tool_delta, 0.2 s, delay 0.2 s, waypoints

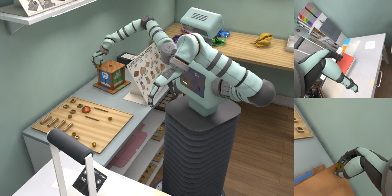R -343 863 1727, 0 100 0, -98 0 21, 21, tips 12 22 105, 21 54 105, 5 56 106. L 54 524 789, 0 100 0, 83 0 55, 81, tips 13 10 103, 18 -89 104, 3 -90 105. Base. Camera 1036, 0 55 83, 100 0 0

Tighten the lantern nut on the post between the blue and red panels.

R500499500500500505483t501513497i498497499m500494498 L499499501500500500500 B500500500
